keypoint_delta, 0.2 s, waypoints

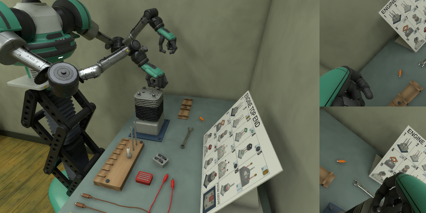R -19 371 826, 1 100 0, 95 -1 -31, 7, tips 18 32 106, 18 64 108, 6 43 74, -10 40 66, -22 39 59. L 41 247 1011, 0 100 0, -89 0 45, 10, tips 18 -29 106, 17 -64 108, 6 -43 74, -10 -40 66, -22 -39 59. Base. Camera 582, -1 49 87, 100 1 0

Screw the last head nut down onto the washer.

R498500489504501499495501502t500500500i500499500m500500500r500500500l500500500 L500500499495499502503499498t500501500i500500500m500500500r500500500l500500500 B500500500
